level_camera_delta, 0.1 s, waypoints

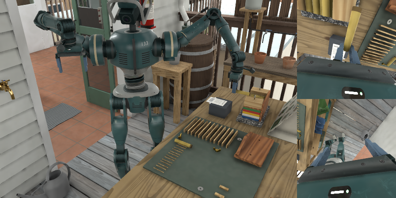R -376 476 1204, 0 100 0, -100 0 -7, 110. L 499 727 1434, 2 100 -2, -54 -1 -84, 19. Base. Camera 920, -1 47 88, 100 3 0

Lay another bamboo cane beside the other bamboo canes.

R500499500 L521494516500507499481 B500500500
